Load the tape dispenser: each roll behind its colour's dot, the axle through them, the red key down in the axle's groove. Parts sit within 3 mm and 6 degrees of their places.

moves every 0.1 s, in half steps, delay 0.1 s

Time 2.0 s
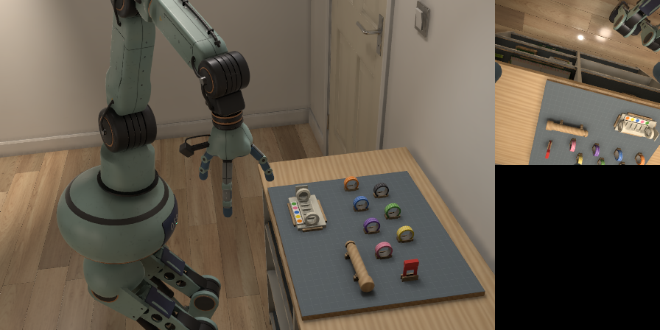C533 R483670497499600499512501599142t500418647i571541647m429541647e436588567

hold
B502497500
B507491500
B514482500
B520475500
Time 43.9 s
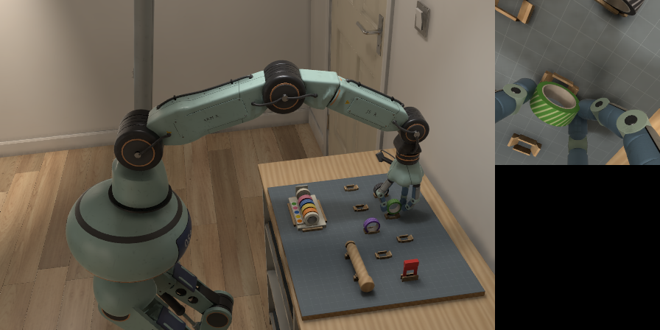C533 R594743569500600500599500512028t500450647i507504647m494504647e513647566

R446446515
R416472521
R397488528
R393496529
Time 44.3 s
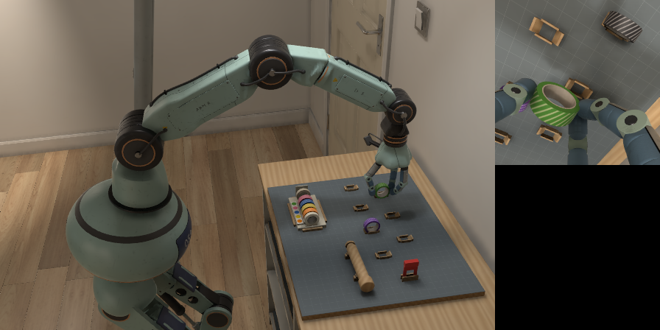C533 R583732572501600500599499512028t500450647i507504647m494504647e505630566

R393500526
R393500526
R393500526
R394500528
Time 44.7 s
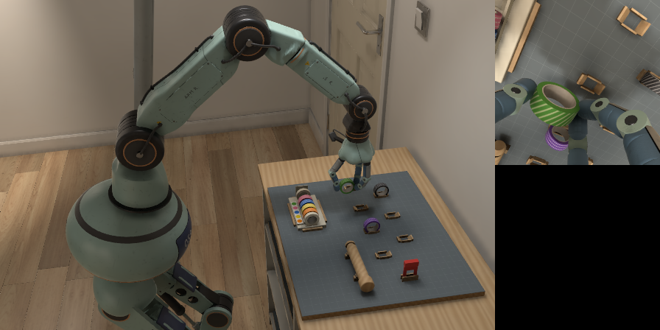C533 R560731578501600500599499513028t500450647i507504647m494504647e492613568

R403502525
R419506521
R444522514
R467540509
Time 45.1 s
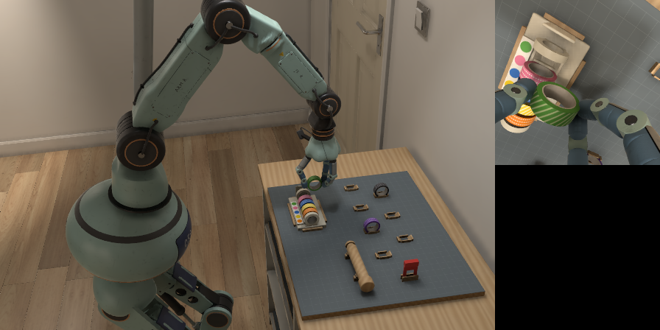C533 R539732584501600500599499513028t500450647i507504647m494504647e482604570

R487546504
R496542501
R500528500
R500512500
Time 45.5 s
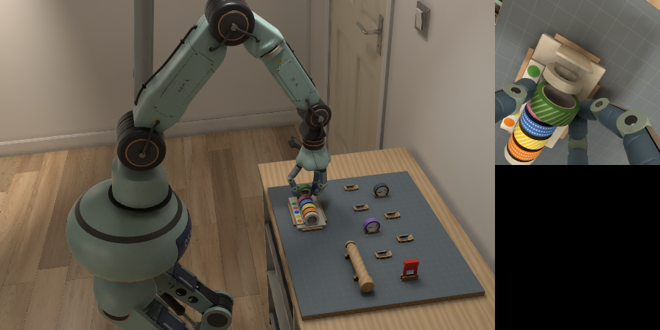C533 R534740585500600500599500513028t500450647i507504647m494504647e485607571

hold
hold
R500504497
R500508497
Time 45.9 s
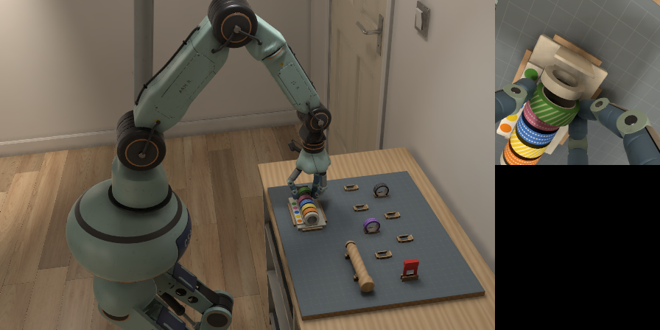C533 R534742585500600500599500513028t500450647i507504647m494504647e486608572

R500512500
R500514500
R500510500
hold
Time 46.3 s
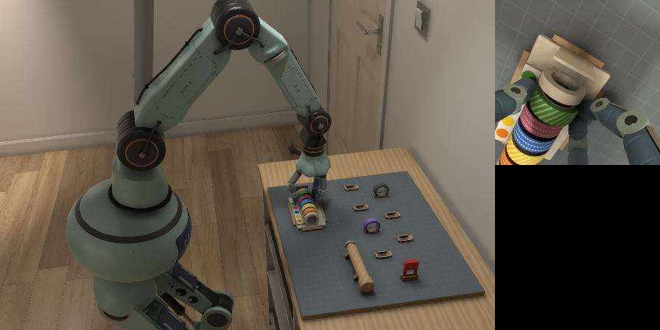C533 R534745585500600500599500513028t500450647i507504647m494504647e488609572

hold
R500500500t500494500i501500500m499500500
hold
Rt500494500
Rt500494500i499500500
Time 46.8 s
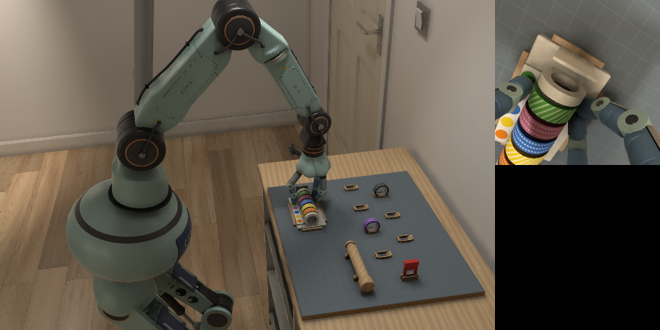C533 R534745585500600500599500513032t500445647i508504647m492504647e488610572

Rt500496500
Rt500499500m501500500
hold
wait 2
R503484500
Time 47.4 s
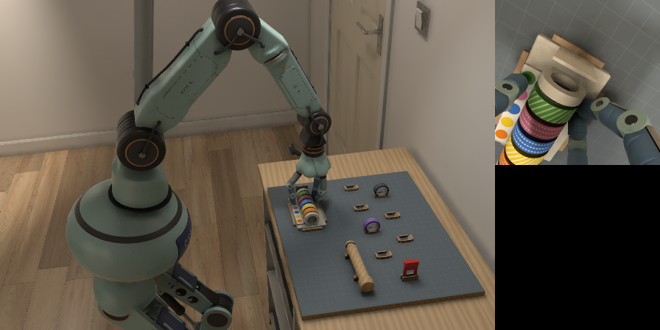C533 R534745585500600500599500513035t500442647i507504647m493504647e488610572

R507466499
R509448489500502500500
R509440472500504500500
R516460441500510500500
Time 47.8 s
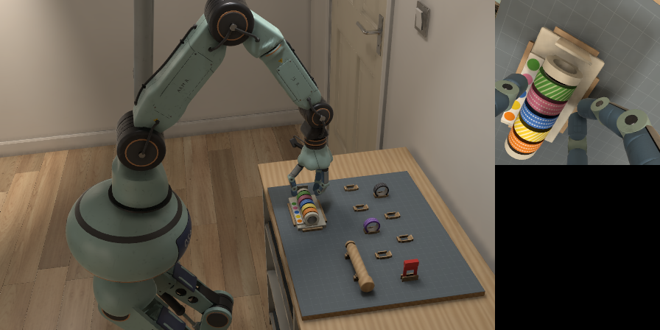C533 R536737583500600500599500512034t500442647i507504647m493504647e484606571

R524486414500516500500
R527502400500520500500
R526504396500520500500
R529504396500518500500
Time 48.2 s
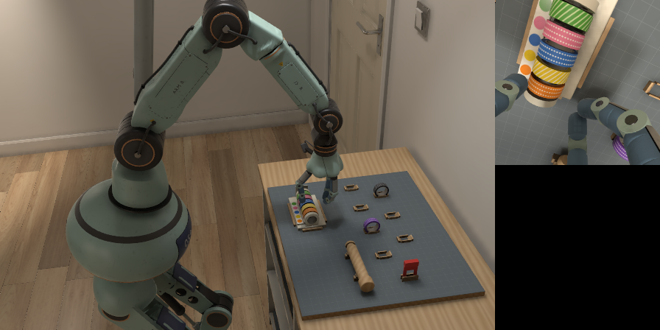C533 R541733564500600500600500499034t500442647i507504647m493504647e483605563

R527504398499518501500
R527504398499518501500
R527504398499518499500
R527504395499520499500
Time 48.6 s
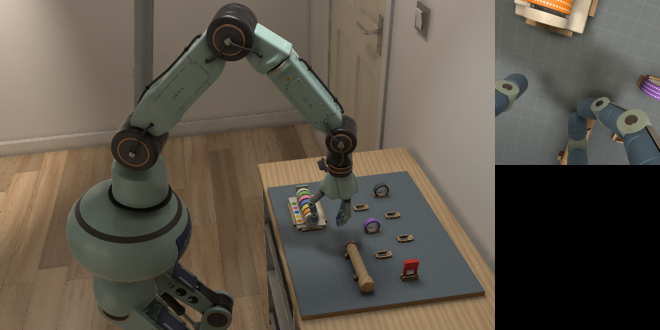C533 R547734542499600501599501486034t500442647i507504647m493504647e487608554

R526504396499518499500
R526504396499518501500
R527504398499518501500
R526504405499516499500
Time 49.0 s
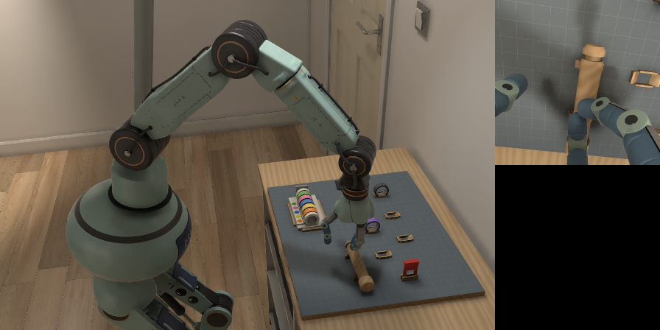C533 R552735519499600501596501472034t500442647i507504647m493504647e491614543

R522504419499514499500
R516504438499512499500
R511502459499508499500
R506500480
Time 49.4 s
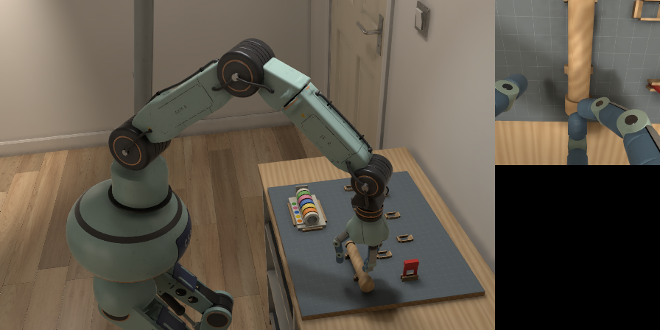C533 R557736503500600501593500462034t500442647i507504647m493504647e494621535

hold
R500500500
hold
Rt500513500i506504500m494504500
Rt500521500
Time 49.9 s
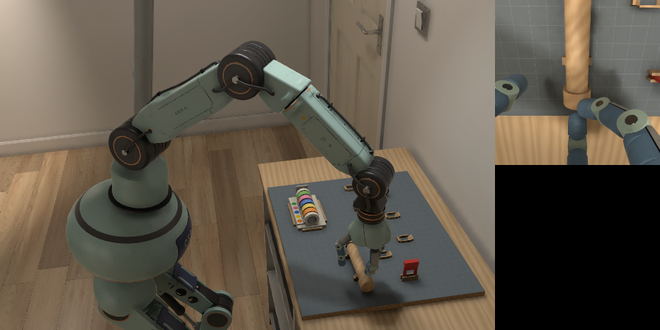C533 R557736501500600500592500462034t500442647i507504647m492504647e494622533

Rt500520500i506503500m494504500
Rt500516499i506503499m494503499
Ri506503499m494503499
Ri506504499m493504499
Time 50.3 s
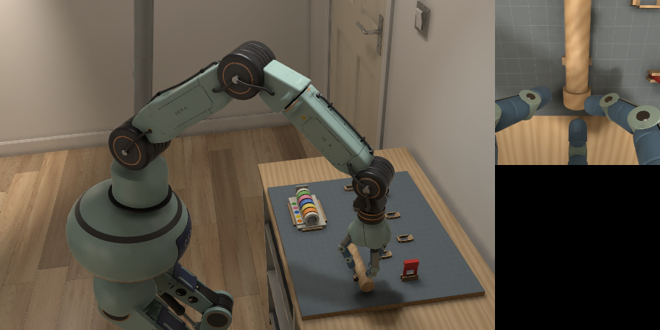C533 R557736501500600500592500462029t500467647i515508646m485509646e494622533

Rt500502500i508505500m492505500
Ri509505501m492505501
Rm494503501
hold
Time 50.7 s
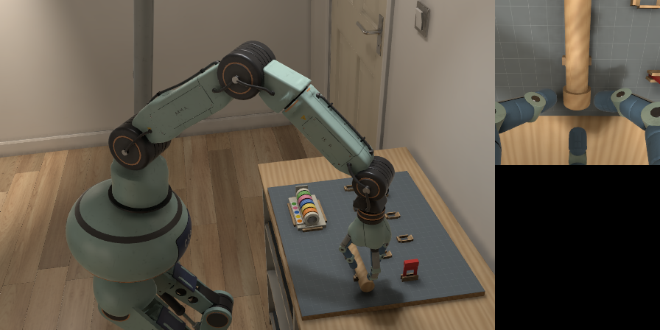C533 R557736501500600500592500462041t500470647i524514646m476514646e494622533

hold
hold
R500516497
R500532497
R500540497
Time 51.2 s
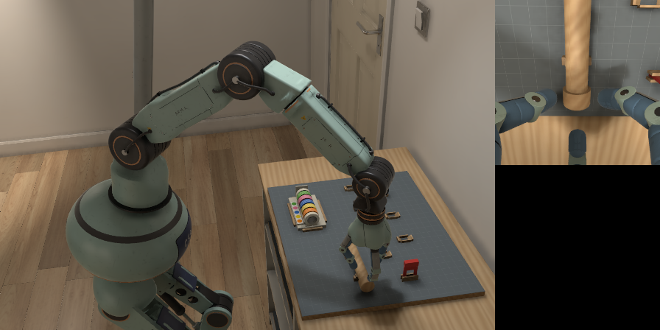C533 R557737501500600500592500462044t500470647i526515647m474515647e495623533

R500538497
R499534499
R500528500
R500518500
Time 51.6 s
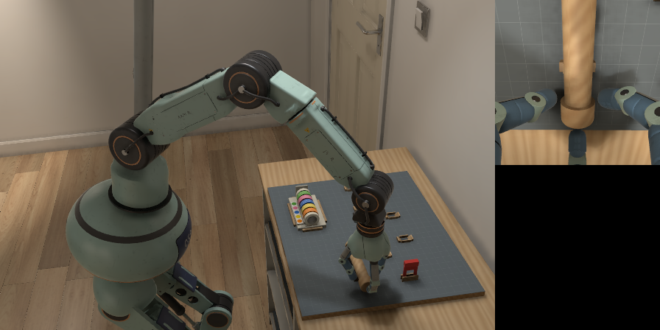C533 R557745500500600500592500462044t500470647i526515647m474515647e497627532

hold
hold
hold
Rt500505500i495497500m504498500
hold
